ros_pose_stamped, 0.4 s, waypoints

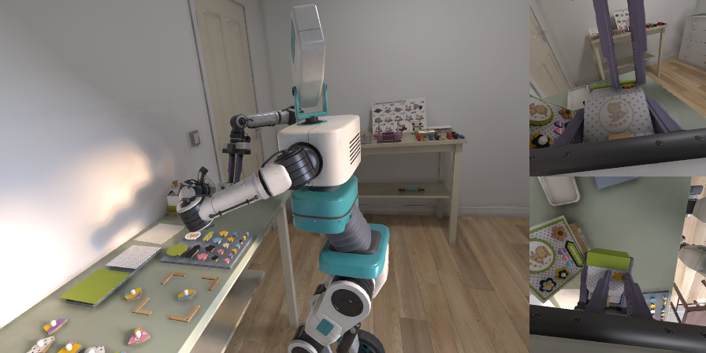R 475 -80 997, 6 34 -94, -99 17 0, 26. L 496 -89 943, -16 -92 -35, -98 17 0, 81. Base. Camera -250 949 1377, 46 -84 -29, -89 -45 -12
right_pose: {position: {x: 0.4754, y: -0.0805, z: 0.9973}, orientation: {x: -0.633, y: 0.754, z: 0.114, w: 0.133}}
right_gripper: {position: 0.0260}
left_pose: {position: {x: 0.4961, y: -0.0893, z: 0.9432}, orientation: {x: 0.528, y: -0.628, z: 0.367, w: 0.439}}
left_gripper: {position: 0.0807}
base: {forward: 0.0000, left: 0.0000, turn_left: 0.000}

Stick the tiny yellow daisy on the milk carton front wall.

right_pose: {position: {x: 0.4588, y: -0.0784, z: 0.9979}, orientation: {x: -0.634, y: 0.754, z: 0.114, w: 0.133}}
left_pose: {position: {x: 0.4959, y: -0.0892, z: 0.9431}, orientation: {x: 0.528, y: -0.628, z: 0.366, w: 0.439}}
left_gripper: {position: 0.0772}
